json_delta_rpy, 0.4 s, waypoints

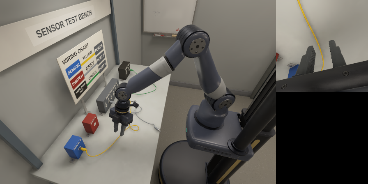R 518 255 966, 9 30 -95, -95 31 1, 30. Base. Camera 295 638 1583, 23 -73 -64, -96 -28 -2

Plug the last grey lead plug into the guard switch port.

{"arm": {"position": {"x": -49.6, "y": -45.7, "z": -0.7}, "rotation": {"roll": 0.4, "pitch": -0.2, "yaw": 27.4}}, "base": {"forward": -0.1, "left": 0.0, "turn_left": 0.0}}
